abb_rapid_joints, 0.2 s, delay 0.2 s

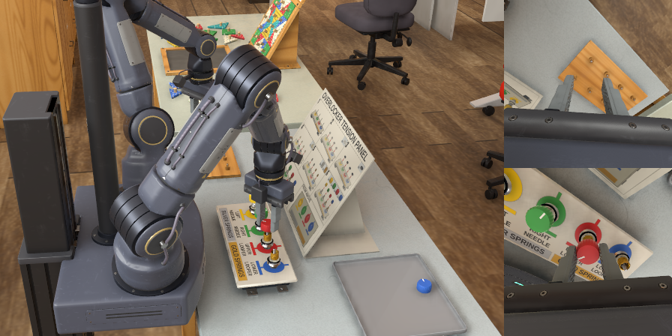R joints -28 40 14 115 -36 45 -153, 330 15 961, 0 0 -100, 67 -74 0, 31. L joints 12 -15 -30 127 -27 56 13, 201 420 1041, 0 0 -100, -66 76 0, 39. Torso joints 578. Base. Camera 118 -1280 1839, 12 87 -49, 99 -12 1
T_ROB_R: MoveAbsJ [-28.3,40.5,13.7,115.2,-35.5,44.5,-152.7], vmax, fine, tool0;
T_ROB_R: g_MoveTo 31.0;
T_ROB_L: MoveAbsJ [11.9,-15.0,-30.0,126.7,-27.4,55.6,12.6], vmax, fine, tool0;
T_ROB_L: g_MoveTo 39.1;
Set_torso [578.1];
Set_base [0.0,0.0,0.0];

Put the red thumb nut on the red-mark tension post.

T_ROB_R: MoveAbsJ [-28.3,41.2,13.4,115.2,-35.9,43.8,-152.2], vmax, fine, tool0;
T_ROB_R: g_MoveTo 20.6;
